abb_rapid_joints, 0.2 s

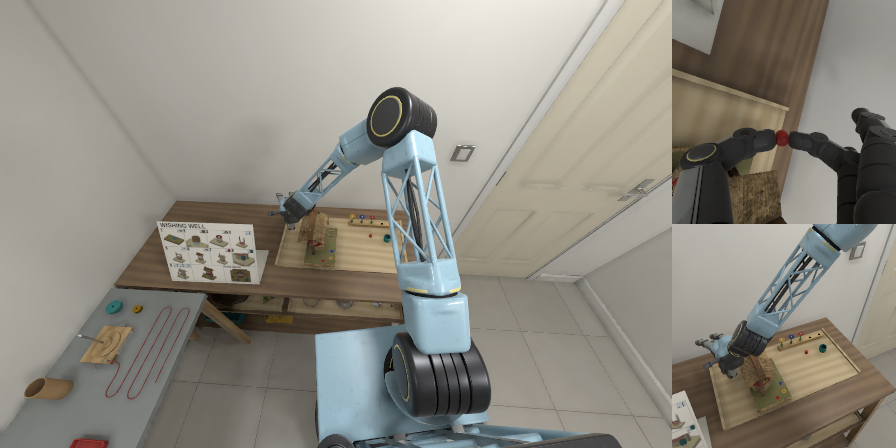R joints 3 53 38 110 47 -28 -50, 773 351 200, 58 28 -76, 78 7 62, 12, tips 0 -21 157, 30 97 176, 0 14 160, -30 97 176. Torso joints 650. Camera 16 195 997, 64 -7 -76, -10 -99 0
MoveAbsJ [3.0,52.8,38.0,110.2,47.2,-27.7,-50.0], vmax, fine, tool0;
g_MoveTo 11.9;
Set_thumb [0.0,-20.8,157.4];
Set_index [30.3,96.7,175.6];
Set_middle [0.0,14.4,159.8];
Set_ring [-30.3,97.1,175.8];
Set_torso [650.2];

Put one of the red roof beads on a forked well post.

MoveAbsJ [5.5,46.7,36.6,114.5,46.9,-17.1,-54.3], vmax, fine, tool0;
g_MoveTo 0.5;
Set_thumb [0.0,-10.8,152.4];
Set_index [30.3,94.9,176.6];
Set_middle [0.0,-2.6,149.8];
Set_ring [-30.3,96.8,175.9];
